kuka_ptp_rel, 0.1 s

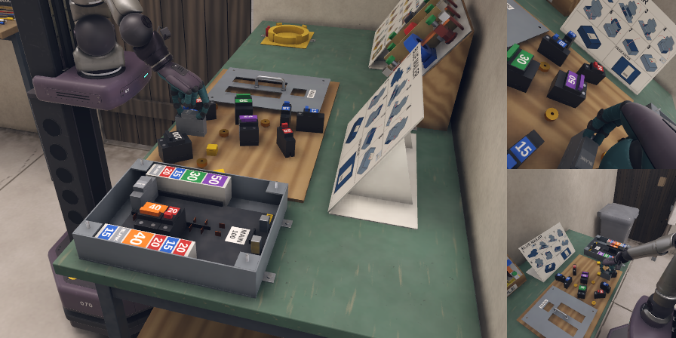R joints 55 9 19 129 58 23 -89, 406 -155 109, 0 0 -100, 100 3 0, 36, tips 15 20 124, 24 71 125, 6 72 125, -10 41 57, -22 41 52. Torso joints 670. Base. Camera 850 -1158 672, -22 80 -56, 96 27 1

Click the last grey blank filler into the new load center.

PTP_REL {A1 -0.30, A2 -1.68, A3 -0.50, A4 -0.90, A5 -2.58, A6 2.00, A7 3.26}
GRIP(21.5)
SET_middle({middle_x 0.5, middle_y 0.3, middle_z 1.0})
